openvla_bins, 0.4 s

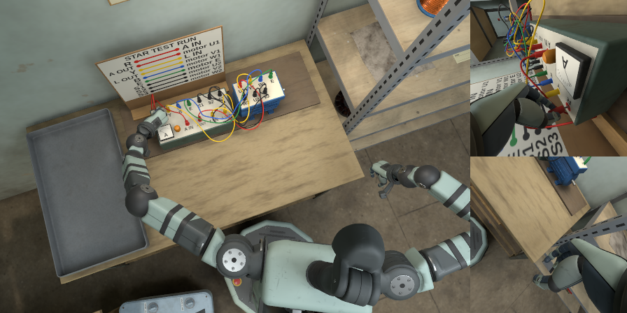R 502 83 1313, 13 52 85, -40 -75 52, 17, tips 13 18 104, 13 60 105, 5 36 63, -8 34 56. L -297 -167 1404, -31 -52 80, -90 44 -7, 1, tips 12 -30 105, 13 -49 106, 5 -38 53, -8 -36 47. Base. Camera 2268, 0 -24 -97

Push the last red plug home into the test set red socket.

128 128 128 128 128 128 55 128 128 128 128 128 128 128 128 128 128 128 128 129 131 128 128 128 128 0 129 123 125 129 133 125 128 128 128 128 128 128 128 128 128
